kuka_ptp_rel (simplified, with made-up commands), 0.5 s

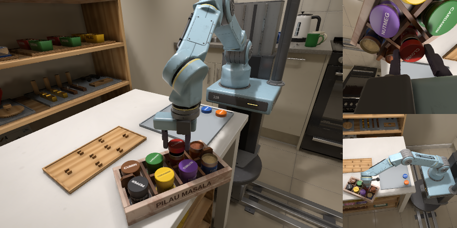R joints -2 57 11 63 -30 71 -31, 718 83 90, 1 0 -100, 42 -91 0, 46. Torso joints 460. Base. Camera 1078 299 400, -72 -52 -46, -56 82 -3

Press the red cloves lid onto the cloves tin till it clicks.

PTP_REL {A1 0.32, A2 1.89, A3 0.23, A4 0.31, A5 0.75, A6 -2.48, A7 0.70}
GRIP(36.9)
